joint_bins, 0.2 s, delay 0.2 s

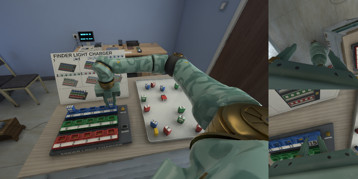R joints 96 47 -88 101 -127 108 54, 509 -231 73, 0 1 -100, -57 -82 -1, 29. L joints -10 108 37 119 153 -119 99, 380 377 232, 0 0 -100, 34 -94 0, 110. Torso joints 282. Base. Head -44 39. Camera 151 -59 469, 56 -54 -62, -69 -72 0

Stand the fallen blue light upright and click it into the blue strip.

127 128 128 128 128 127 128 102 128 128 128 128 128 128 128 255 128 128 128 128 128 128
